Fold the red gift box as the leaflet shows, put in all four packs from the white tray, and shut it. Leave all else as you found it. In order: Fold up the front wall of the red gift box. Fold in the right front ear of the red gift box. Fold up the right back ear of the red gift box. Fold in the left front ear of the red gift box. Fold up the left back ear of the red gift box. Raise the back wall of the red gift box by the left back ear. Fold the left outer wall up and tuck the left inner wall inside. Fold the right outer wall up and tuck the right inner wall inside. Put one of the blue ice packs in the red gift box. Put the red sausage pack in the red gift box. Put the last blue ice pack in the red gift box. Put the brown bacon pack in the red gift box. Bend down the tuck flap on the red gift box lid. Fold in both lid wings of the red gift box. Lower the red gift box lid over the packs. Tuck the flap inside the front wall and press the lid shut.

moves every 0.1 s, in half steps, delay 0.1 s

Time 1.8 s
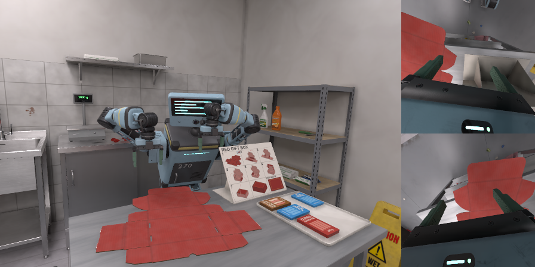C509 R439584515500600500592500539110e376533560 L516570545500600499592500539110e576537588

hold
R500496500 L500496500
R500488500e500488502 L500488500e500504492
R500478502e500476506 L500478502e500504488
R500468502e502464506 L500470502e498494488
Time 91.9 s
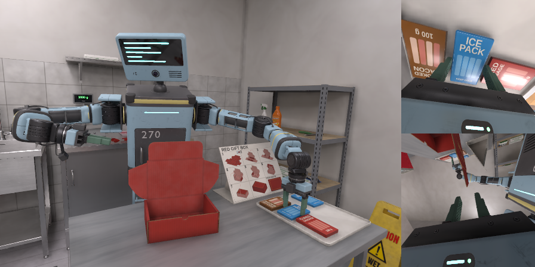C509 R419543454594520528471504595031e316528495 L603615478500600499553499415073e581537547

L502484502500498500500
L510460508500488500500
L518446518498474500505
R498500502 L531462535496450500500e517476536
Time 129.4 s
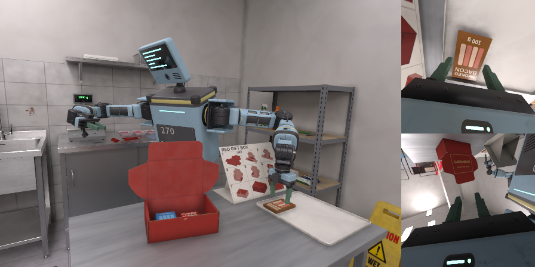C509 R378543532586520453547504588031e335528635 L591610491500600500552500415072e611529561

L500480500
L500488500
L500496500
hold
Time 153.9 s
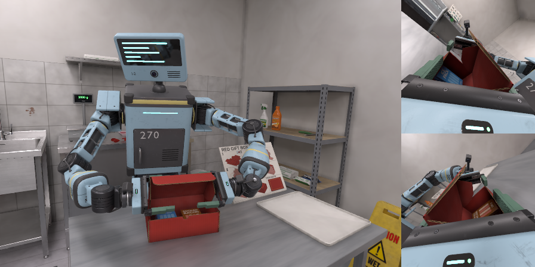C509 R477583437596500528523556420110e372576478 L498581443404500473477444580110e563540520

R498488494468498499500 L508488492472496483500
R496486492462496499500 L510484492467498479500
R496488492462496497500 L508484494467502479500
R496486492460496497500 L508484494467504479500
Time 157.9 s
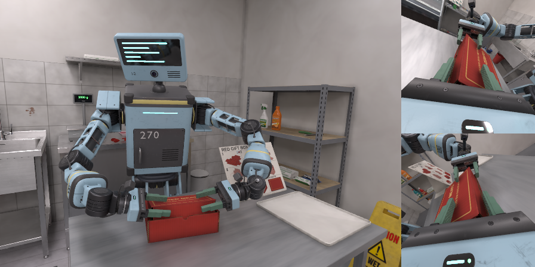C509 R475594433592520532529520406071e376572474 L502593441405520475471480594069e561540518

R504526488474502493500 L504524488474500493503
R504526488480502493500 L502526490482500494500
R502524492486500496500 L502524494490500496500
R500516498494500500503 L500514498
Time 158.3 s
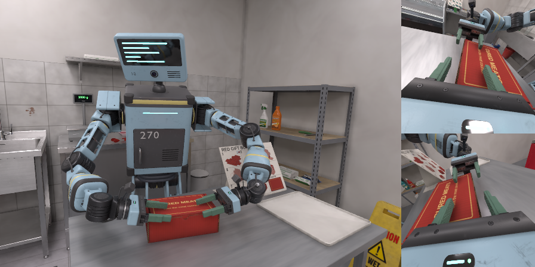C509 R475599431593520529529502404071e378574476 L503598439406521472471498596074e559545518

R500508500
hold
R500506498498500500500
hold
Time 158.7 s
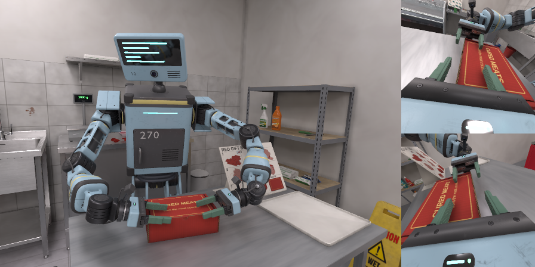C509 R475599431594521529529502404074e378574476 L503598439406521472471498596074e559545518

hold
R496488498498500500497 L506484500498500500497
R488470496496500502500 L514466502498500498510
R464454493494500506505 L536454513498500494503
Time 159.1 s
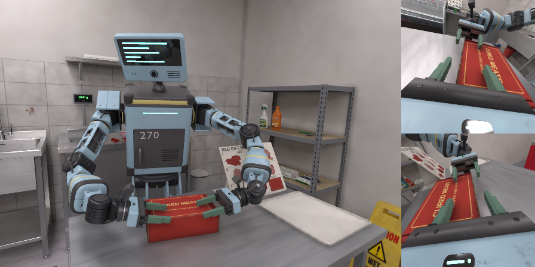C509 R475598431594520529529502404071e378574476 L503597439406520472471499596071e560545518

R434454492494500510515 L557458531502500488512e543442533
R406456494496500514500 L581458546504500484500e553432547
R392454493496500518509 L593452554504500482517
R390458493496500518500 L597458556506500482500e550450569
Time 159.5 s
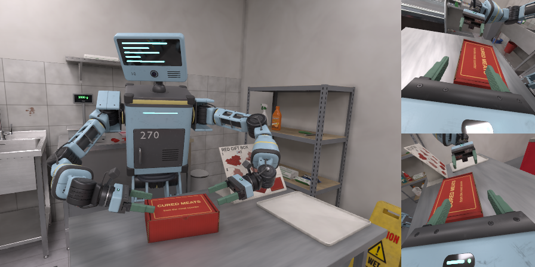C509 R459588429591530527529500404093e364569475 L517587446409529472471500596093e569533525

R398458495494500516505 L591458552506502482504e540460565
R418466496496500514500 L573468542504502486500e529472551
R442480497498498510500 L549480529504502490500e519488537
R470488497 L526488515
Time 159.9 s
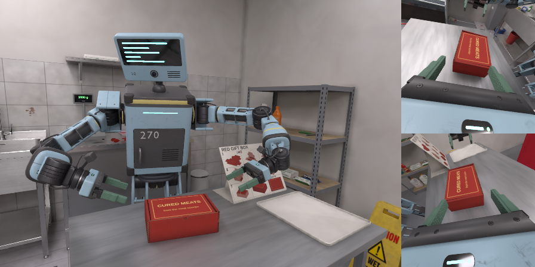C509 R439580429587541526528500404101e347561476 L534579457413541473471500596100e578524539

R490496498500500502500 L510496504500500498500
hold
hold
hold
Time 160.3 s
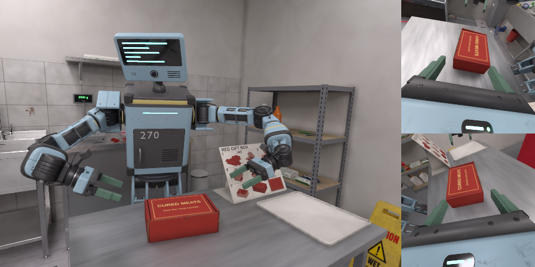C509 R437579428587542526529500404101e345559477 L537578458413542473471500596100e579523542

hold
hold
hold
hold
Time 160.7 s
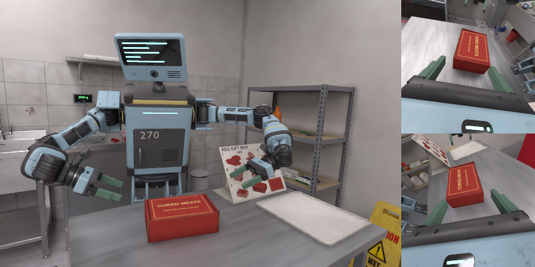C509 R437579428587542526529500404101e345559477 L537578458413542473471500596100e579524542

hold
hold
hold
hold
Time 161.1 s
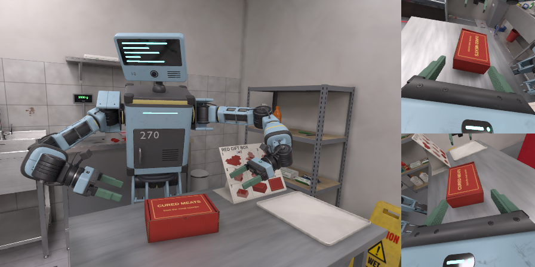C509 R437579428587542526529500404101e345559477 L537578458413542473471500596100e579524542

done
